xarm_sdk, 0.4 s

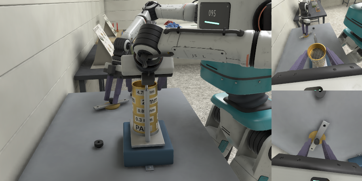R 490 -271 38, 28 19 -94, -56 83 0, 48. L 427 119 222, -14 -75 -64, -98 18 0, 79. Base. Camera 612 837 473, -20 -92 -34, -97 23 -4
right.set_servo_cartesian([490.0, -271.3, 38.0, -179.8, 20.0, -145.9])
right.set_gripper_position(322)
left.set_servo_cartesian([427.1, 119.0, 221.9, -179.9, -50.1, -100.4])
left.set_gripper_position(524)
base.move(0.0, 0.0, 0.0)

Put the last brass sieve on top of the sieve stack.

right.set_servo_cartesian([490.1, -271.4, 37.9, -179.8, 20.0, -145.9])
right.set_gripper_position(75)
left.set_servo_cartesian([427.0, 118.9, 220.8, -179.9, -50.1, -100.5])
left.set_gripper_position(624)
base.move(-0.1, 0.0, 0.0)
